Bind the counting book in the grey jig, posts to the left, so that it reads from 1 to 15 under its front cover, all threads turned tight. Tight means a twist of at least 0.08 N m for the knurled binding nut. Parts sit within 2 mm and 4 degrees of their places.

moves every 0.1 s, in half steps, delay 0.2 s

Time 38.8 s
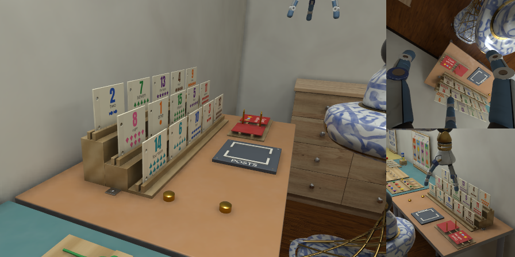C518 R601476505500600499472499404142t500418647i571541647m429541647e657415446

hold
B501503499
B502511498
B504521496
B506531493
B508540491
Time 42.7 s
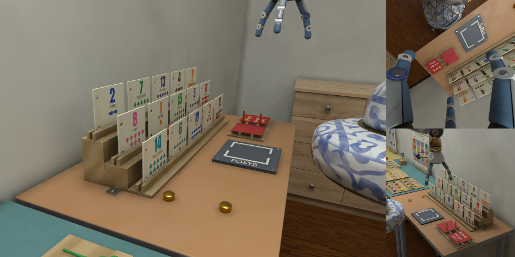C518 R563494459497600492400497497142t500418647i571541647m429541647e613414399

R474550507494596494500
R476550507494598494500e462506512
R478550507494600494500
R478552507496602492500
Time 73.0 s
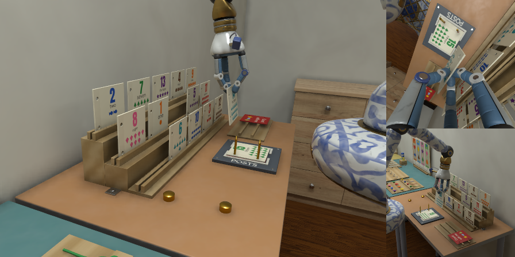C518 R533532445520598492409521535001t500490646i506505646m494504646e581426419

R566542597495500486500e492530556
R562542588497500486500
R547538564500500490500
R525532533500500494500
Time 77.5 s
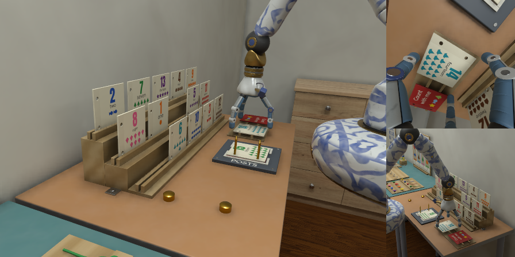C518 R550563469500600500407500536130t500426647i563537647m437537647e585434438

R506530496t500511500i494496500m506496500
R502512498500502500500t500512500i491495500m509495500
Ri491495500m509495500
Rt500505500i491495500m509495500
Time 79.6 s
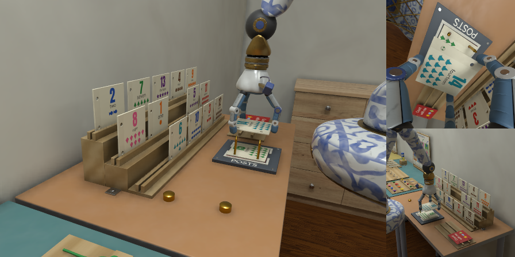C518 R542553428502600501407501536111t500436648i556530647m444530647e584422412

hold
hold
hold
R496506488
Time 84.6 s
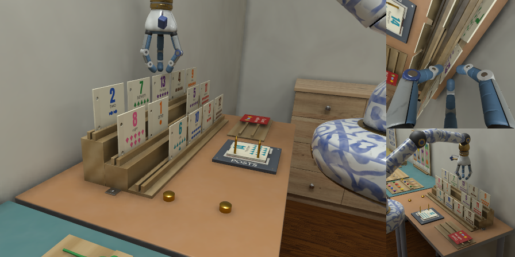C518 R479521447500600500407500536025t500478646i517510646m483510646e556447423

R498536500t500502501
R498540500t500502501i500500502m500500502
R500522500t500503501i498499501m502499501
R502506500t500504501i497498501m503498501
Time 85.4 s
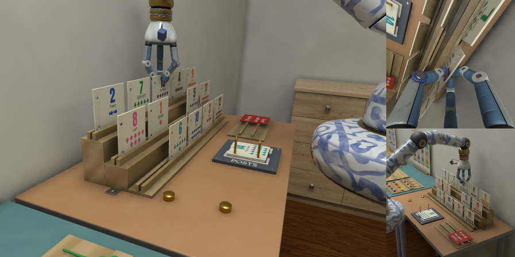C518 R479528447501600500407500536010t500486647i511507647m489506647e555448423

Rt500500499i499500500m505497500
Rt500504498i496498498m504497498
R502484500t500508496i492495495m507495495
R504454498t500512494i489492492m510493492
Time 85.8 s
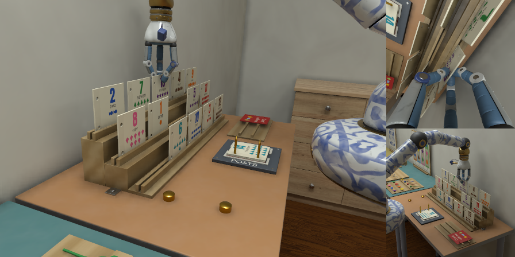C518 R478528447500600500407500536004t500488647i508505647m493505648e555448423

R518428497t500512494i489492492m511492492
R540414496498500496500i490492493
R570432501498500494500t500510495m510492493
R602476510498500492500
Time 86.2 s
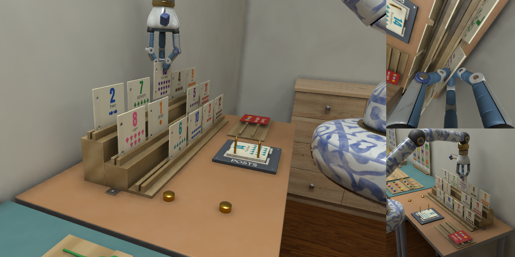C518 R481516447500600500407500536000t500490646i506505646m494504646e557445422

R621516517498500490500
R621542521498500490500
R617558521498500490500
R615564517496500490500
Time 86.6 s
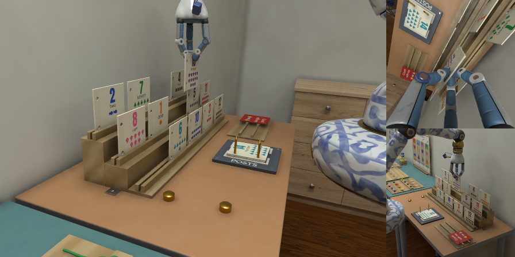C518 R503513449505600498407506536000t500490647i506504646m494504646e571432420

R608566504493500486500
R597568484493500478500
R584564503493500476500i491491494m510491493
R574556553493500478500
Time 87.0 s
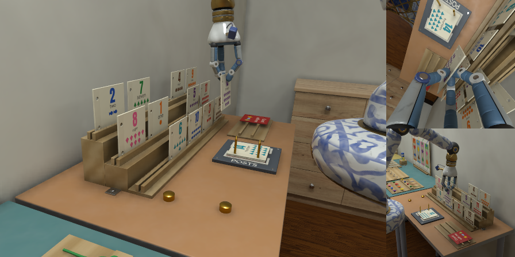C518 R528527450514599494408515536000t500490647i506504646m494504646e582426419

R570552587493500482500
R566548591493500484500
R551540570496500488500
R530532541e495522534
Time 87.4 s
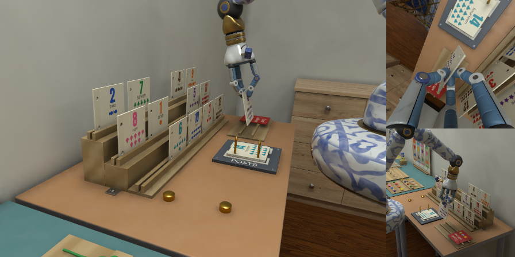C518 R545539462528595489411530534000t500490647i506504646m494504646e580430427

R511522516e499510518
Re498504506
hold
hold
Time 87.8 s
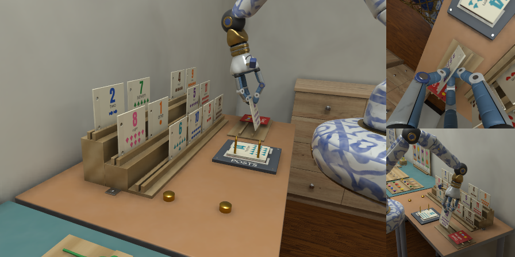C518 R551545469532594487412534534000t500490647i506504646m494504646e579435435

Rt500511495i492491494m509491493
R500506500
R500516500
R500524502498500498500
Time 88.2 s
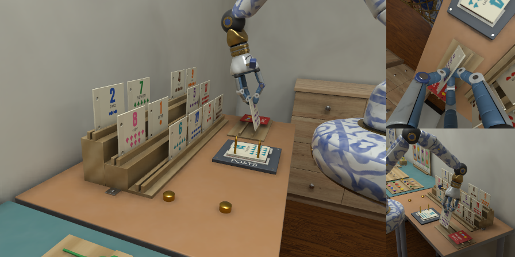C518 R551546469532594488412534534001t500490647i506504646m494504646e578435435

R500526502
R500520500t500506497i496496497m504495497
Rt500500499i499500500m501500500
R500502500t500499500i501500500m499500500
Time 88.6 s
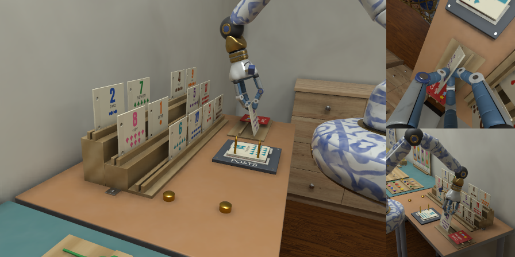C518 R551551469533594487413535534001t500490647i506504646m494504646e577437437

Rt500499500i502501500m499501500
Rt500498500m498501500
Rt500498500i503501500m497501500
Rt500492499i508504500m491504499
Ri508504500m491505499
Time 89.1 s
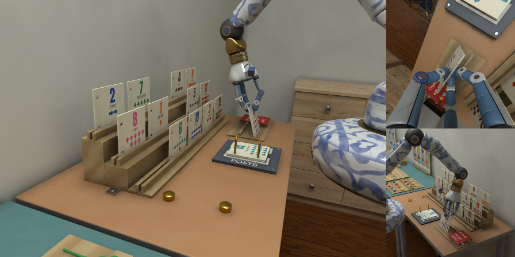C518 R551551469532594487413535534005t500487647i508505646m492505647e576438437

Rm493504500
Rt500499500
R492506502t500496500i505503500m495503500
R478520507t500495500i506504500m494503500
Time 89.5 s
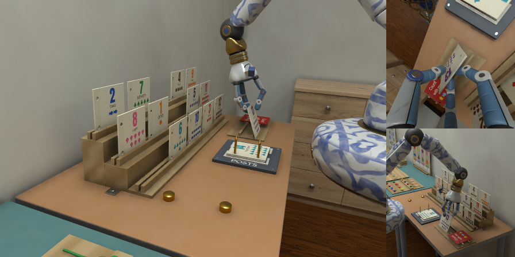C518 R551551469532594487413535534022t500479646i516509646m484510646e576438437

R470534509502500502500t500495500
R472540509t500492500i508504500m493504500
R480542507t500495500i505502500m496502500
R486546505t500492500i508504500m492504500
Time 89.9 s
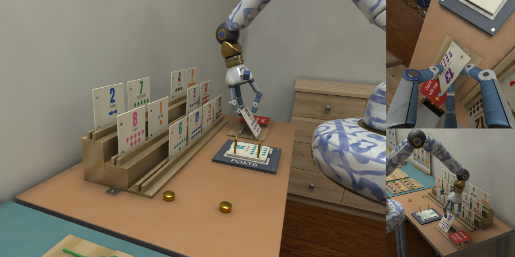C518 R547556471532594487412535534033t500475646i521512646m478512646e573442439

R484532507t500496500i504502500m496502500
R480508507t500492500i507504500m493504500
R492492502504500510500t500496500i504502500m496502500
R518490493509500526500t500492500i507505500m493505500
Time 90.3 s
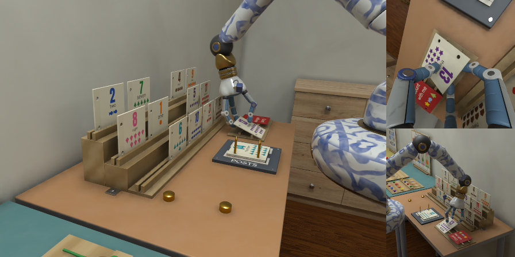C518 R543564472532594488412534534050t500467647i529516646m471516646e569448442

R539494486514500539500t500489500i510506500m490506500
R545500484516500543500t500485500i514508500m486508500
R535500487513500533500t500483500i516509500m484509500
R518498493507500518500t500483500i516509500m484509500
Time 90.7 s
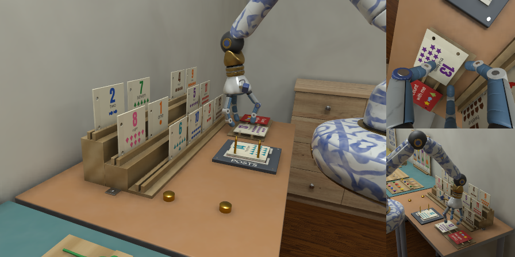C518 R547563471512599495407512536073t500455647i538522646m462522646e580437439

R506500500t500482500i516509500m484509500
Rt500486500i513507500m487507500
hold
hold
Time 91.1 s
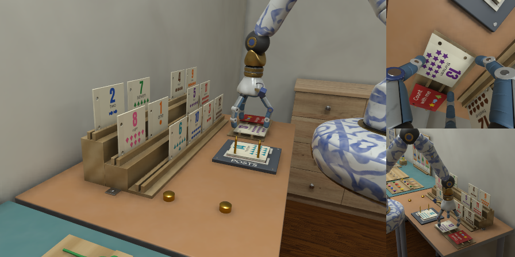C518 R550563470500600500407500536112t500435647i556532647m445532647e585434438

Rm499501500
hold
hold
R504514498
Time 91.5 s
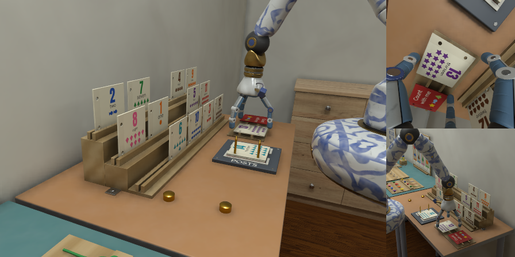C518 R550563470500600500407500536129t500427647i563536647m437536647e585434438

R508534496t500502500i499500500m501500500
R506532498t500508500i494497500m505497500
R502516500t500512500i490495500m510494500
Rt500510500i490494500m510494500
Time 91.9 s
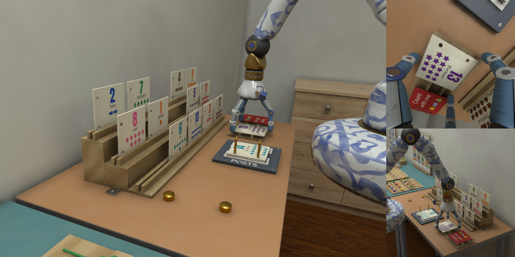C518 R551567469500600500407500536129t500427647i563536647m437536647e583435439

Rt500506500i491495500m510494500
Rt500496501i497499501m503499501
Rt500499501i492496501m507497501
Rt500502501i491496501m509496501
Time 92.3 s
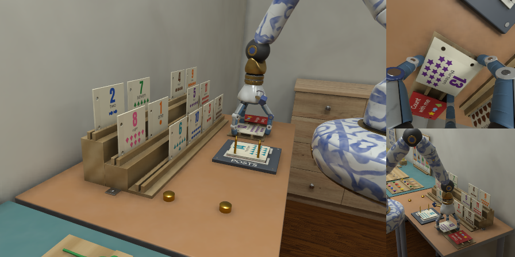C518 R551569469500600500407500536112t500436647i556532646m444532646e583437440

Ri491496501
R500498498
R495472482
R488438458
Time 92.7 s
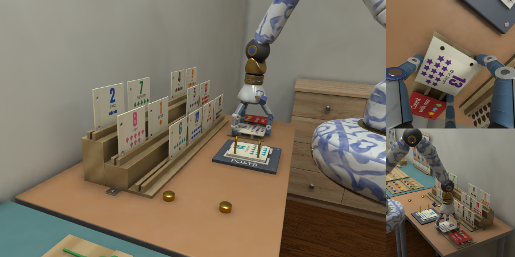C518 R551569469500600500407500536112t500435648i556531647m444531647e583437440

R483430425
R480446397500500498500
R477468377
R477482371498500498500
